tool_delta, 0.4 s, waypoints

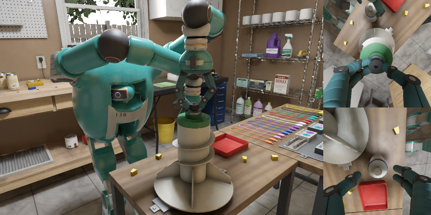R 109 334 781, 0 100 1, -56 -1 83, 72, tips 0 -45 145, 12 44 146, -12 44 146. L 90 168 589, 0 100 1, 95 0 -31, 23, tips 0 19 145, 12 -22 146, -12 -20 146. Base. Camera 459, -1 29 96, 100 3 0

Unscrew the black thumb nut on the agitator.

R500500500500500500501t500500500i500501500m500500500 L502500499501500389486t500499500i500502500m500501500 B500500500
